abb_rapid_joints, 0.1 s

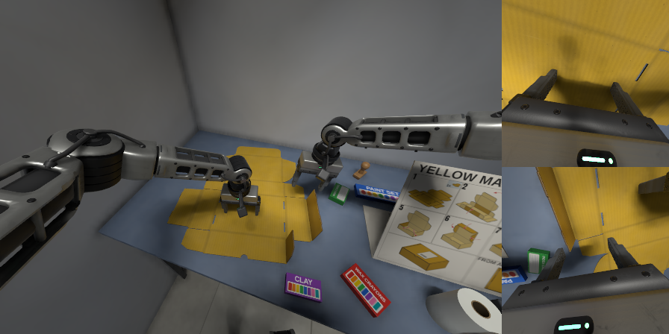R joints 91 48 -112 96 -87 64 -122, 462 -220 110, 2 11 -99, 19 98 11, 80. L joints 80 7 -116 76 -94 61 -117, 438 6 15, 0 0 -100, 16 99 0, 100. Torso joints 468. Base. Head -4 45. Camera 120 -5 544, 71 -5 -70, -7 -100 0
T_ROB_R: MoveAbsJ [91.3,47.7,-111.7,95.7,-87.4,64.0,-122.3], vmax, fine, tool0;
T_ROB_R: g_MoveTo 79.7;
T_ROB_L: MoveAbsJ [80.1,6.9,-115.9,75.9,-93.7,61.4,-117.2], vmax, fine, tool0;
T_ROB_L: g_MoveTo 100.1;
Set_torso [467.5];
Set_base [0.0,0.0,0.0];
Set_head [-4.1,44.6];

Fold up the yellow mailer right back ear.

T_ROB_R: MoveAbsJ [88.4,41.7,-110.1,82.6,-84.6,64.8,-129.5], vmax, fine, tool0;
T_ROB_L: MoveAbsJ [79.1,6.6,-116.3,74.9,-93.8,60.9,-117.5], vmax, fine, tool0;
T_ROB_L: g_MoveTo 100.0;
Set_base [0.0,0.1,0.0];
